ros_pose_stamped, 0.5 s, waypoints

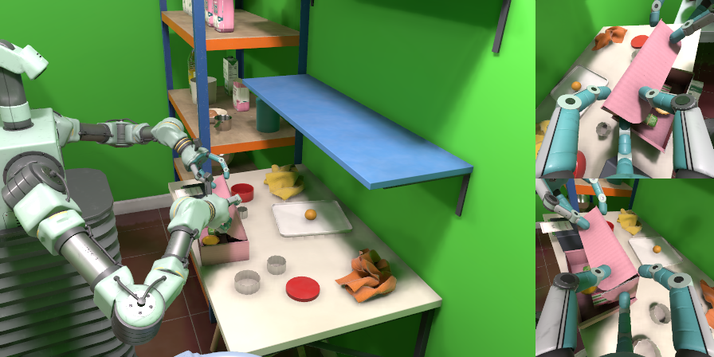R 511 -146 180, 62 65 -43, 61 -75 -25, 46, tips 0 -31 147, 27 15 147, -27 15 146. L 541 21 182, 43 -73 -53, -78 -59 18, 46, tips 0 31 147, 27 -15 147, -26 -15 146. Base. Camera 133 -1230 846, 38 81 -44, 91 -42 1
right_pose: {position: {x: 0.5108, y: -0.1461, z: 0.1805}, orientation: {x: -0.816, y: -0.221, z: -0.457, w: 0.276}}
right_gripper: {position: 0.0458}
right_thumb: {thumb_x: 0.0000, thumb_y: -0.0310, thumb_z: 0.1470}
right_index: {index_x: 0.0267, index_y: 0.0152, index_z: 0.1470}
right_middle: {middle_x: -0.0268, middle_y: 0.0153, middle_z: 0.1463}
left_pose: {position: {x: 0.5408, y: 0.0211, z: 0.1819}, orientation: {x: 0.802, y: -0.351, z: 0.393, w: 0.282}}
left_gripper: {position: 0.0457}
left_thumb: {thumb_x: 0.0000, thumb_y: 0.0312, thumb_z: 0.1465}
left_index: {index_x: 0.0265, index_y: -0.0155, index_z: 0.1467}
left_middle: {middle_x: -0.0265, middle_y: -0.0152, middle_z: 0.1462}
base: {forward: 0.0000, left: 0.0000, turn_left: 0.000}

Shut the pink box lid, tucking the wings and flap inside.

right_pose: {position: {x: 0.5036, y: -0.1440, z: 0.1751}, orientation: {x: -0.813, y: -0.238, z: -0.465, w: 0.258}}
right_gripper: {position: 0.0454}
right_index: {index_x: 0.0270, index_y: 0.0156, index_z: 0.1471}
right_middle: {middle_x: -0.0268, middle_y: 0.0147, middle_z: 0.1470}
left_pose: {position: {x: 0.5343, y: 0.0234, z: 0.1767}, orientation: {x: 0.792, y: -0.365, z: 0.406, w: 0.272}}
left_gripper: {position: 0.0434}
left_thumb: {thumb_x: 0.0000, thumb_y: 0.0308, thumb_z: 0.1472}
left_index: {index_x: 0.0241, index_y: -0.0145, index_z: 0.1460}
left_middle: {middle_x: -0.0253, middle_y: -0.0150, middle_z: 0.1460}
base: {forward: 0.0002, left: 0.0000, turn_left: 0.000}
